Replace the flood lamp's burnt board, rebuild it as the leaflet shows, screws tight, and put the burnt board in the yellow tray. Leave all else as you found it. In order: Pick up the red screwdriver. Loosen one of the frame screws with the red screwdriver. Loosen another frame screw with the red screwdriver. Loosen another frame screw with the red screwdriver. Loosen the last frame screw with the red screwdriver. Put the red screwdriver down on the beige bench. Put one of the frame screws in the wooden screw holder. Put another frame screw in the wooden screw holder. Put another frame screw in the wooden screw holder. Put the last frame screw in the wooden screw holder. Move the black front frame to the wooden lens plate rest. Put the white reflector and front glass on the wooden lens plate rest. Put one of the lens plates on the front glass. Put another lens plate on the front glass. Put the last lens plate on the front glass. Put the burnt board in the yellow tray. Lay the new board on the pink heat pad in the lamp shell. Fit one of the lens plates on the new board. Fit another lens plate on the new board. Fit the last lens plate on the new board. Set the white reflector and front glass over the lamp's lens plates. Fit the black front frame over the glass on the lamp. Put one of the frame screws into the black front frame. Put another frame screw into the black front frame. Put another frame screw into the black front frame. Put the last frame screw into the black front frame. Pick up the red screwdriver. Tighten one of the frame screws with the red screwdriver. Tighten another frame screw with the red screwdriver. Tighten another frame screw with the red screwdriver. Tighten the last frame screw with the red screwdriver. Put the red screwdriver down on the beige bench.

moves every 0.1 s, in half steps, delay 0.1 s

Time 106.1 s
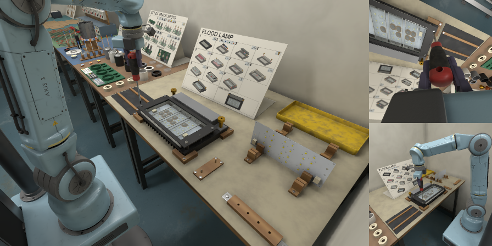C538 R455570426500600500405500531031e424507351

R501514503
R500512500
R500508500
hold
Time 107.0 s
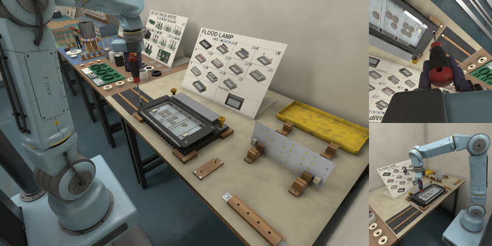C538 R455572427501600500400501500031e425507353

R486506510500396500500
R483506505500398500500
R484506503500398500500
R484504498500400500500
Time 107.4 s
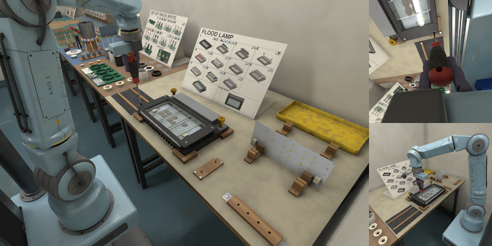C538 R452572429500600500428500430031e425507354

R484504496500400500500
R486504493500398500500
R488504491498400499500
R489504490498402499500
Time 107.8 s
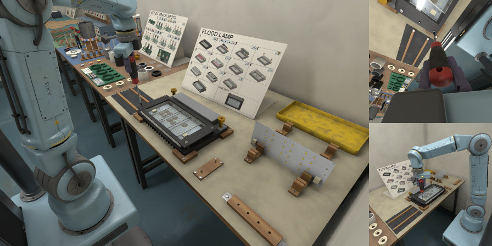C538 R448572428500600501496501400031e424507352

R492504486500402500500
R495504485500402500500
R499504487501404498500
R501504485501404498500
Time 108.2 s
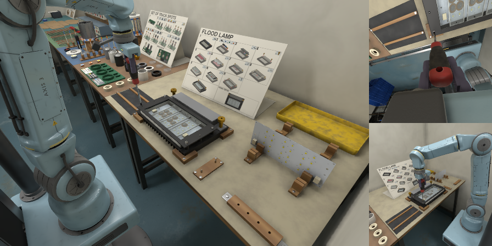C538 R446572425500600500564500424031e422506349

R504504484500406500500
R507504486501406498500
R509504488501406498500
R510504489501408498500
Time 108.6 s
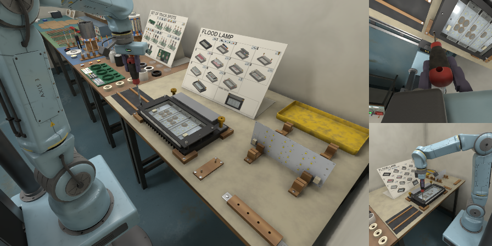C538 R447572422500600500599500485031e421506347

R512504490501406498500
R515504493501406498500
R516504497500406500500
R518504498500406500500
